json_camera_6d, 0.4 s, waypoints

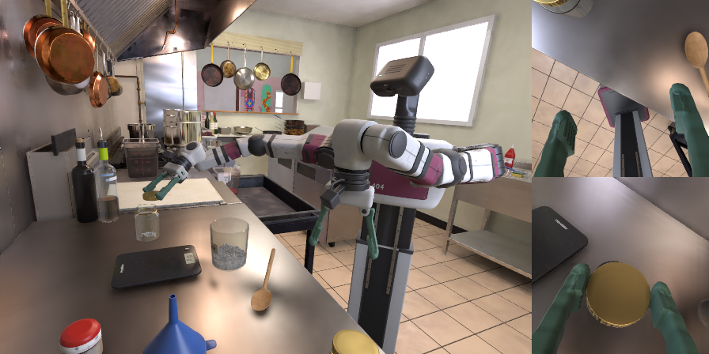R -378 51 972, -54 69 -48, -78 -19 60, 65. L 152 133 565, -4 97 24, -92 -13 37, 100. Camera 456, 4 -97 -24
{"right": {"position": [-0.378, 0.051, 0.972], "rotation": [-0.322, -0.694, -0.644, -0.781, -0.191, 0.595], "gripper": 0.065}, "left": {"position": [0.152, 0.133, 0.565], "rotation": [-0.394, 0.205, -0.896, -0.918, -0.134, 0.374], "gripper": 0.100}}

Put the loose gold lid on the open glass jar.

{"right": {"position": [-0.389, 0.062, 0.957], "rotation": [-0.317, -0.701, -0.639, -0.784, -0.186, 0.592], "gripper": 0.050}, "left": {"position": [0.151, 0.133, 0.565], "rotation": [-0.394, 0.205, -0.896, -0.918, -0.133, 0.373], "gripper": 0.100}}
